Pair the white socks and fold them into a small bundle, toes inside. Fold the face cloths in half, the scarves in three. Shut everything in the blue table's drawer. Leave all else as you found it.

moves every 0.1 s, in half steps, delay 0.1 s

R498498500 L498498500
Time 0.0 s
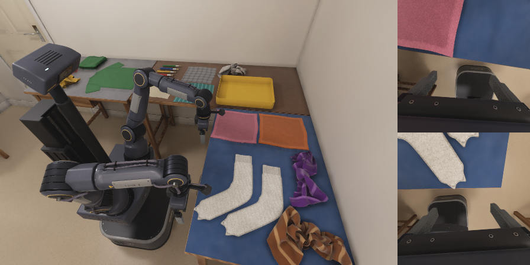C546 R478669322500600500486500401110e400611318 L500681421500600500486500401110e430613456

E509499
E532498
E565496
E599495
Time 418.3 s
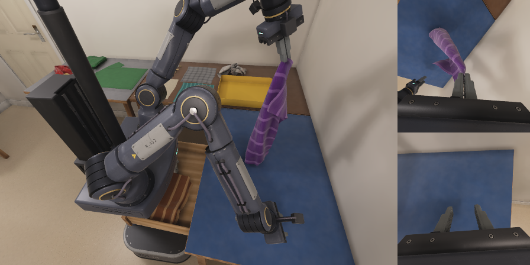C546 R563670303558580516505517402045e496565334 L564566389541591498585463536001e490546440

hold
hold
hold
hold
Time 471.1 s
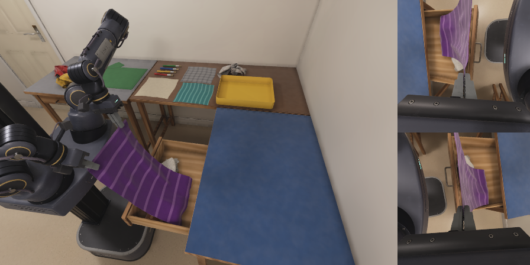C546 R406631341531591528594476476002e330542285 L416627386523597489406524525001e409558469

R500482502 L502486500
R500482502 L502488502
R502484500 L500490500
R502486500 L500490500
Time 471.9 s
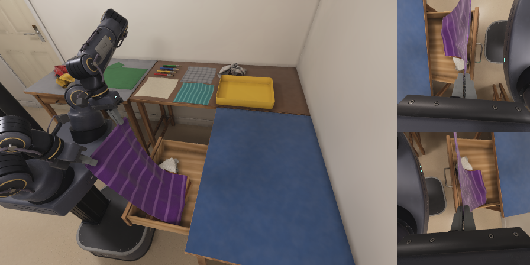C546 R406626341531591527594475475002e328543284 L417623386522597489406525524001e408558470

hold
hold
hold
hold
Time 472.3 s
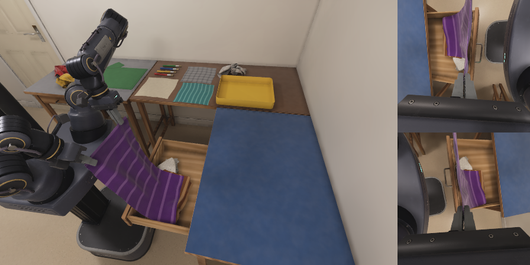C546 R406626341531591527594475475002e328543284 L417623386522597489406525524001e408558470

hold
hold
hold
hold
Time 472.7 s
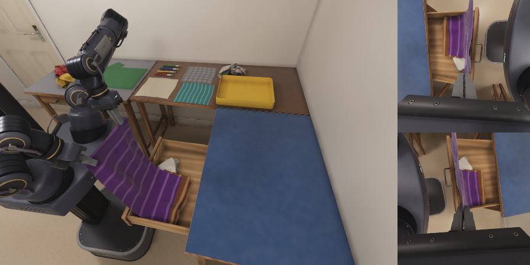C546 R406626341531591527594476475002e328543284 L417623386522597489406525524001e408558470

hold
hold
hold
hold
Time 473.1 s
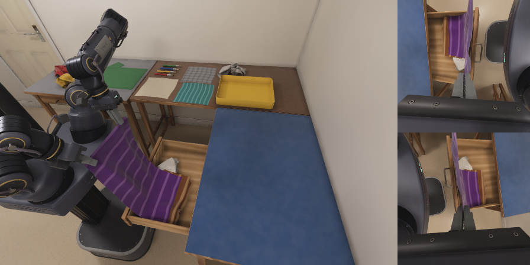C546 R406626341531591527594476475002e328543284 L417623386522597489406525524001e408558470

hold
hold
hold
hold
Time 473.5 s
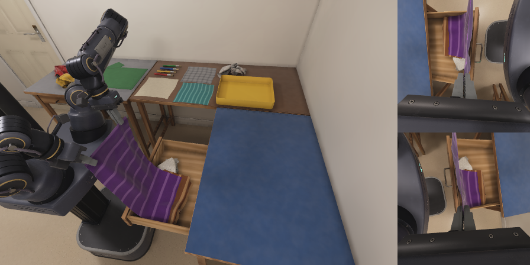C546 R406626341531591527594476475002e328543284 L417623386522597489406525524001e408558470

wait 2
R504496499500500498500 L502496500
R510494499 L508492497500502498500
R516492496 L516490496
R521490495500500498500 L521486495500500498500
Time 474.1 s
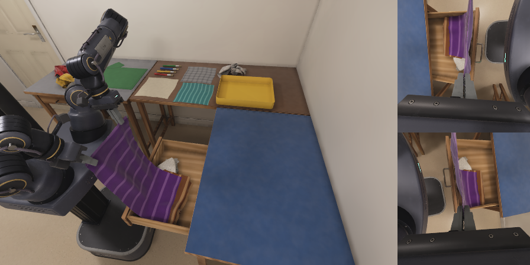C546 R408625341532591527594475475002e329542285 L418622385523597488407525525001e409558470

R527486492499500496500 L525482494499500496500
R531484491499500496500 L531480491499500496500e509504495
R531482493499500496500 L533478491499500496500e511504494
R533482493499500496500 L533478491499500496500e507502495
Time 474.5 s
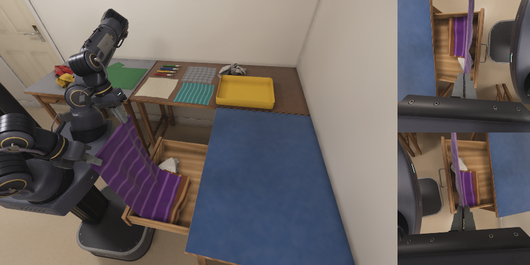C546 R414622339533590527593473476002e332541287 L424619384525596488407527525001e410559469

R533482491497500494500 L533476491499500494500e505500493
R533482491 L533478491e505498493
R531480491499500496500 L533476491499500496500e507498493
R531480493499500496500 L531476493499500494500e507500493
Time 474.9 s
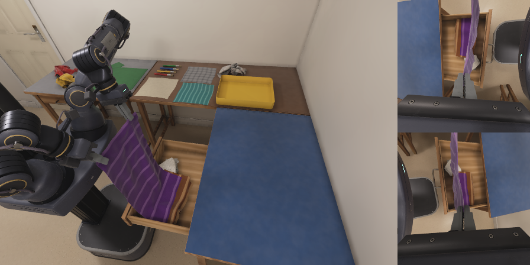C546 R421619337536590525592470476002e335539289 L432614382527595488408530525001e412558467

R531480493499502494500 L531476491
R531480491499502494500 L531478491497500494500
R529478492499500494500 L533476491497500494500
R529476494499500494500 L531476493499500494500
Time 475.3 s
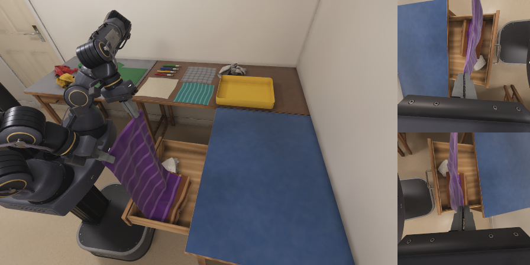C546 R429615335539588525591466476002e338537292 L439609380531594486409533525001e413559466

R529474494497502494500 L531474491499502494500
R529474492497502494500 L531474491499502494500
R527474492499502494500 L531474491497502494500
R527476492499502494500 L531474491497502492500
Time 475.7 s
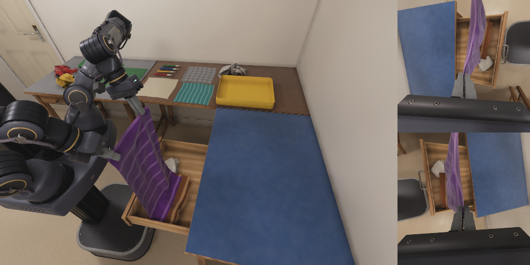C546 R435609334543587523589463475002e340536293 L446604378534593486410537525001e414558464

R529474494499502494500 L533474491e511504490
R529474494497502494500 L533476493499502494500e513506490
R529476494497502494500 L533476493499502494500e513504490
R529476494499502494500 L531476491499502492500e510502488
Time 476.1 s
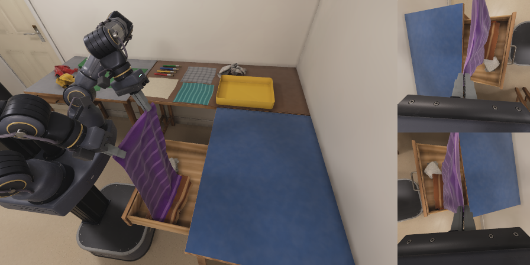C546 R441605332546586522588459475002e342535296 L453599377538591484412541526001e416559461

R529476492499502494500 L533476491497502492500
R527478492499502494500 L533478491497502494500
R527478494499502492500 L535478491497502494500
R527478494499504494500 L533480491499504494500
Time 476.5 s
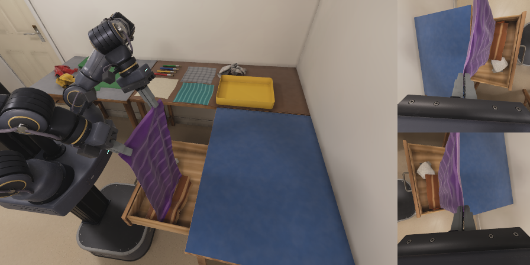C546 R448600331550584520586455474002e345534298 L461595375541589482415545526001e418559459

R527478494497504494500 L533480491499504494500
R527482494497504494500 L535480491499504494500
R527484494499504494500 L535482491497504494500
R529486492499504494500 L535486491497504494500e518512487
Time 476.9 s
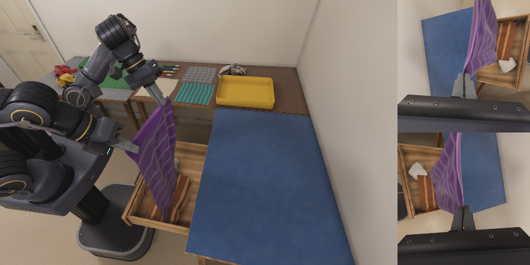C546 R454596330554582518583452472002e348533300 L469591373544588480417548529001e420560456

R527490492497504496500 L535490491
R527494492497504496500 L533494491499502496500
R523496495499502496500 L527496492499502496500
R521496495499502496500 L525496494497502496500
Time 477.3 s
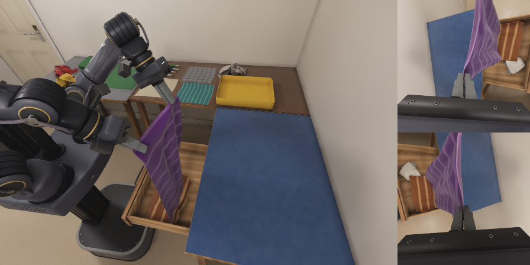C546 R461595328556581515581449471002e352532303 L476589371546586478419550530001e424562453

R520496495499502496500 L521496495497502496500
R518496495499502496500 L520498495499502496500
R514498498 L514498496
R510498499 L512498496500502498500
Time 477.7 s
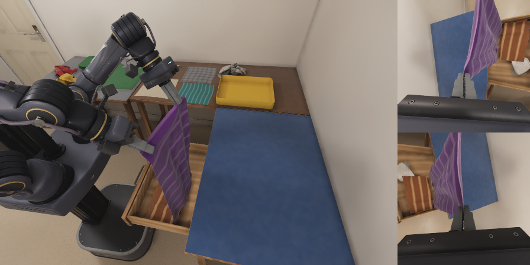C546 R465594327558580515579447470002e355532305 L481589370547585477421552531001e425563452

R506498499500502498500 L508498499
R504498499 L506498497
hold
hold
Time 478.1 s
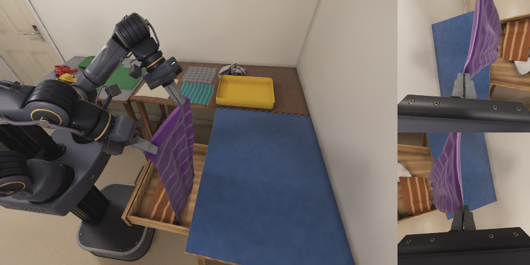C546 R467594327559579514579447469002e356532305 L483589369547585476421553531001e426563451

hold
hold
hold
hold
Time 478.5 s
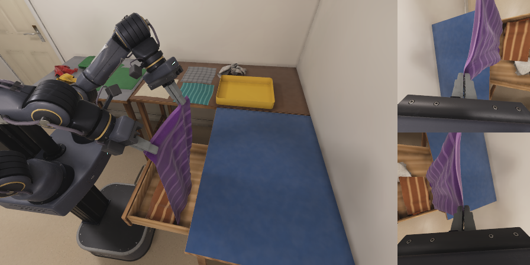C546 R467594327559579514579447469002e356532305 L483589369548585476421553531001e426563451

hold
hold
R498498500
hold
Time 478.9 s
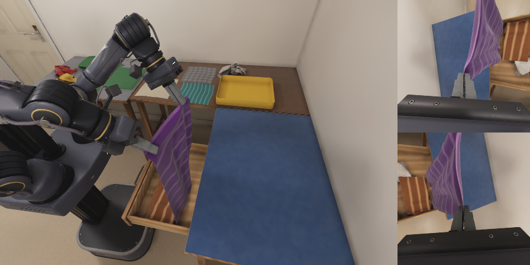C546 R467594327559579514579447469002e356532305 L483589369548585476421553531001e426563451

hold
hold
hold
hold
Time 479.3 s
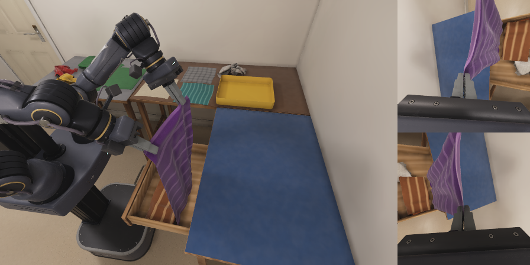C546 R467594327559579514579447469002e356532305 L483589369548585476421553531001e426563451

hold
hold
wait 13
R496500501 L496498503
R494500501 L494500503
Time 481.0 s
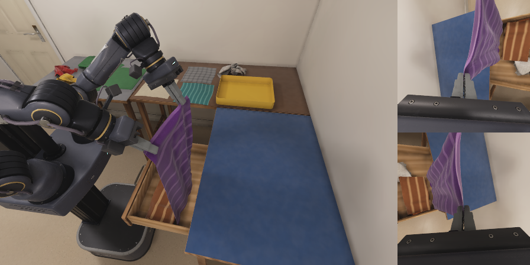C546 R467594327559579514579447469002e356532305 L483589369547585476421553531001e426563451

R490502501 L492502503
R488504502 L490504503
R488506502500500502500 L486506504
R486506504 L484506504e501506508
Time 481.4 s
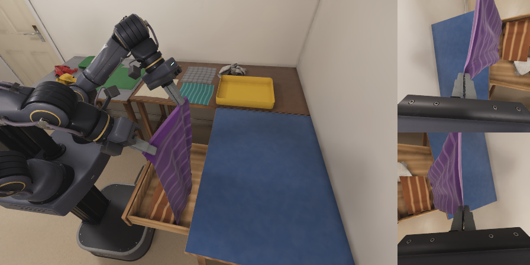C546 R465595327559580514579447469002e355532305 L481590370548585476421553531001e425563453

R484508504500500502500 L485508506500498502500
R482510505 L483510507
R478512503500498502500 L480512505500500502500
R478512503500498502500 L479514505500500502500
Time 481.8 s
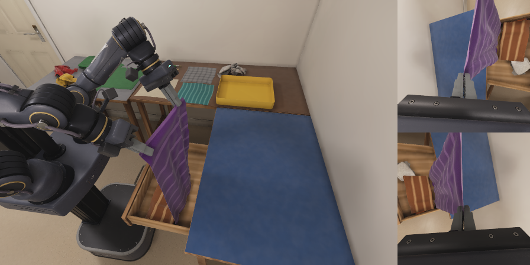C546 R462598328558580514580448470002e353532303 L478592371547585477420552531001e424564455

R479514505501500504500 L479516505501498504500
R479516505501500504500 L479514505
R479516505501500504500 L479516505501500504500
R479514505503498504500 L477516505501500504500
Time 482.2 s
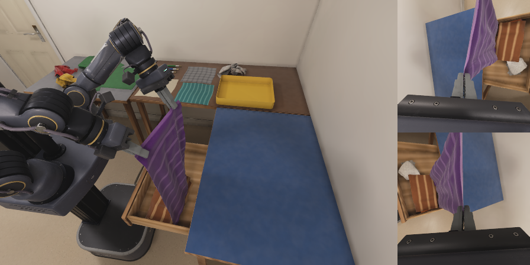C546 R458601328555582515581451470002e351533302 L474596372545586477419550530001e423564457

R480514505 L477514505503500504500
R480514503500498502500 L477512505503498504500
R480512503500498502500 L477512505
R479512505501498504500 L477512507500498502500e497502508
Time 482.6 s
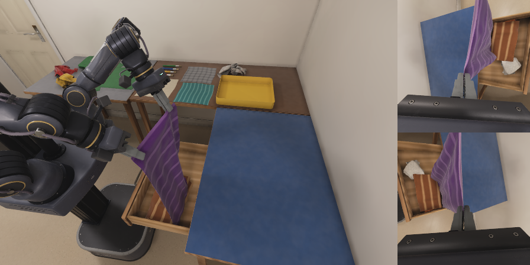C546 R454604329554583517583452470002e350533301 L470599373543588479417548530001e422563458

R479512505 L477512505500498502500e499504508
R480512505500498502500 L477512505500498502500
R480512503502498502500 L475510506500498502500
R480510505502498502500 L475510506500498502500
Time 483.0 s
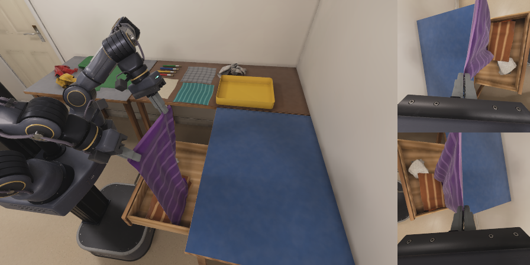C546 R450607330552584518584454471002e348533300 L465601374542588480416546529001e421563460

R480510505500498502500 L475510506501496504500
R480510505500496502500 L477512505
R480512505 L479512505502498502500
R480512503500498502500 L477512505502498502500
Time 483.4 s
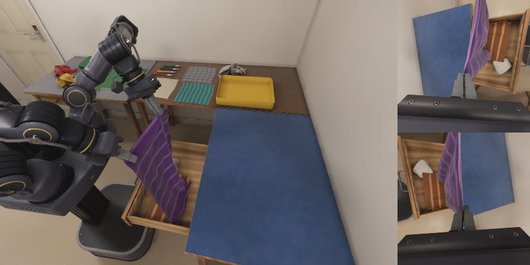C546 R447609331550584520585455473002e346534298 L461604375541589481415545527001e419562462

R480512503501498504500 L477510505
R480512505 L477512505501498504500
R480512505500498502500 L477514505e499504506
R479512505500498502500 L477514505500498502500e499504506
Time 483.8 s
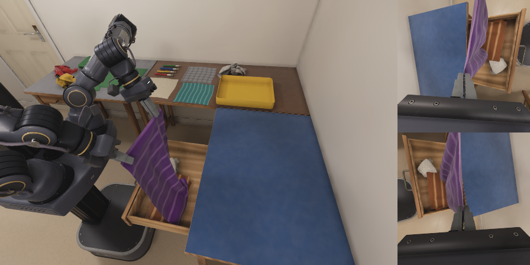C546 R443612332548585520586457474002e345534298 L456607376539590482414543526001e418562463

R479512505501498504500 L477512507500498502500e497502507
R480512505 L477512507
R480514505502498502500 L479514505500498502500
R480514505502498502500 L478514503503498504500
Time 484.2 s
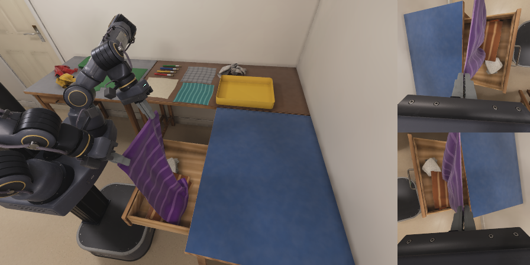C546 R439615333546586522588459475002e344535297 L452610377538591483413542525001e417562464

R480516503500498502500 L479514505503498504500
R482514505500498502500 L477514505
R480514505501498504500 L477514505500498502500
R480516505 L479516505
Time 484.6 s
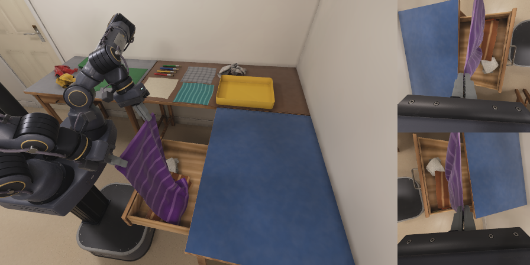C546 R436619334544587523589461475002e343535296 L448613378537592484412540525001e416561465

R480516503500498502500 L480516505501498504500
R482516503500498502500 L480516505
R482516505501500504500 L479516505501500504500e503506504
R482516505501500504500 L479516505e503506504
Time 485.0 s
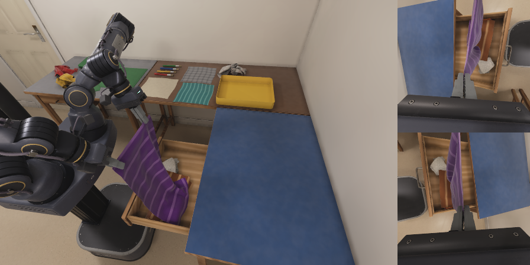C546 R432622334542587523590463476002e342535296 L444617379535593485411538524001e416561466

R484514504 L482514505500498502500e502504502
R484514502502498502500 L484514504500498502500
R486512502 L488510502
R490508501 L488510502500500502500
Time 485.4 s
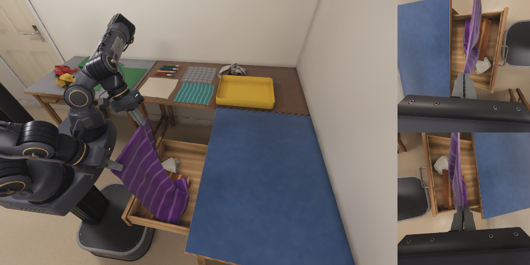C546 R430625335541588525590464477002e342535296 L441620380534593485410536524001e416562466

R492506501 L490506501
R494504501 L492504501
hold
hold
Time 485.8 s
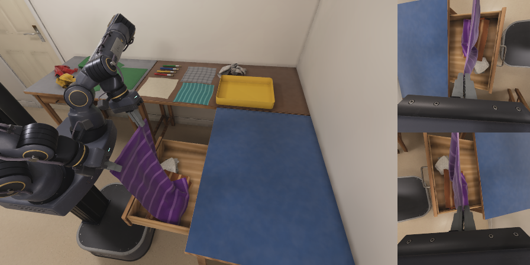C546 R429627335541588525590464477002e342535296 L440621380533593485410536524001e416562466

hold
hold
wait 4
R498496502 L500496500
R502492502 L504492499
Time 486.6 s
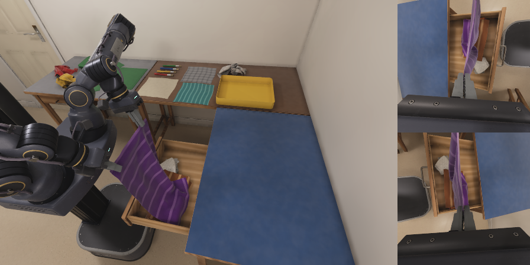C546 R429626335541588525590464477002e342535296 L440621380533593486410536524001e416562466

R506488499 L508488499500500498500
R510486499 L510486499
R512482498500502498500 L514480498500500498500
R514478498 L516478498500502498500
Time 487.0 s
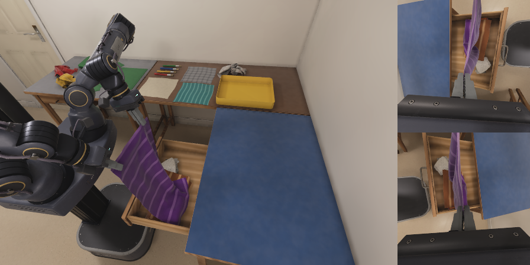C546 R431624335541588524590464476002e342535296 L442618380534593485410537524001e416561466

R514476498499502496500 L518478497
R516476498 L518478497499500496500
R518476497 L518476495499500496500
R518478497498502498500 L518476495
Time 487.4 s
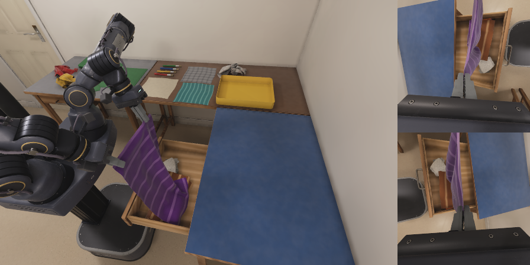C546 R435619334543587524589462476002e343535296 L447614379536592485411538524001e415561465

R516478496497502496500 L520478495500502498500
R516478498 L520480497499502496500e507504495
R516478498500502498500 L518478497e507504495
R518480497499502496500 L520478497499502496500
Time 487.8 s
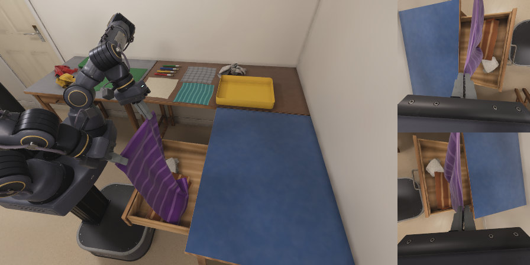C546 R439614334545587522588461475002e344535297 L451609378537592484412540525001e417561464

R516480496499502496500 L520478495499502496500
R516478496499502496500 L519478493499502496500
R516478496499502496500 L519478493499502496500
R518478495499502496500 L521480495499502496500
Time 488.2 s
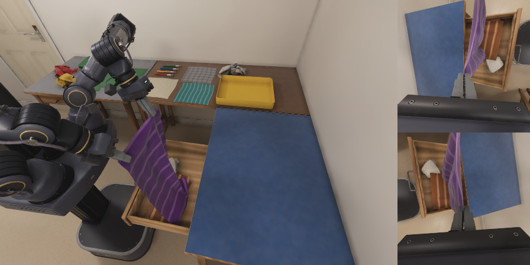C546 R443610333548585521587458474002e344534297 L456605377539591483413542526001e417561463

R516480496499502496500 L520480495499502496500
R518480495499502496500 L520480495497502496500
R518480495497502496500 L520480495
R518480495 L521480495499502496500
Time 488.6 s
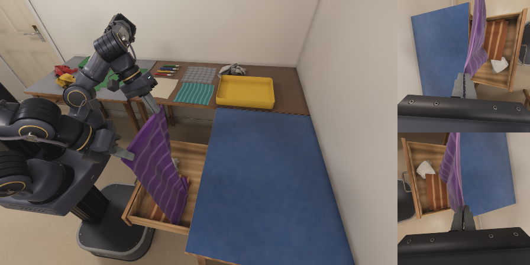C546 R447606332550584520585456473002e346534298 L460601376541590482414544527001e418561461

R518480495500502498500 L521480495e513506490
R518480495499504496500 L521480495499502496500
R516480496 L521480493497502496500
R516480498499502496500 L520480495497502496500
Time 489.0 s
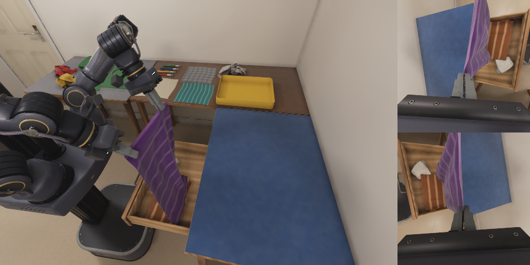C546 R451602331552584518584454472002e347533299 L465597374542589481416546528001e420561459

R516480498499502496500 L520480495499502496500
R518480495 L521480495499504496500
R518482495500502498500 L521480495
R518484495499504496500 L523484495500502498500
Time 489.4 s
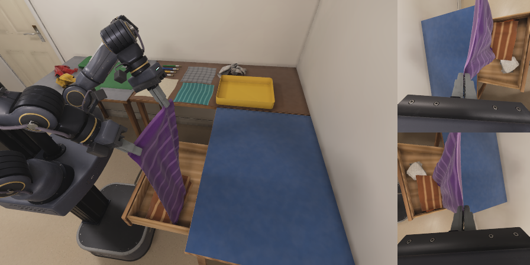C546 R455599330553583517583452471002e349533301 L470593373544588479417548530001e421561457

R520486495 L523488493499502496500
R521490495497502496500 L525490492
R523494495497502496500 L525492494497502496500
R523494495 L527494494e515512490
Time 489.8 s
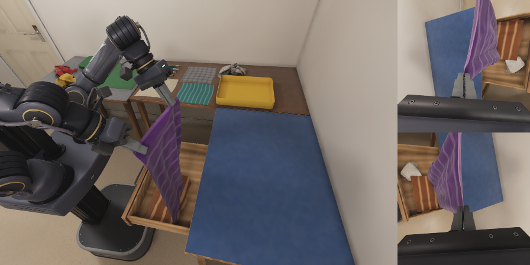C546 R460597329556582515581450470002e352532302 L476591372545587478419550530001e423562455

R523496495500502498500e519496519 L525494494499502496500e516514488
R525496492499504496500 L527496492499502496500
R523496495 L525498492
R523498493499502496500 L525498492498502498500
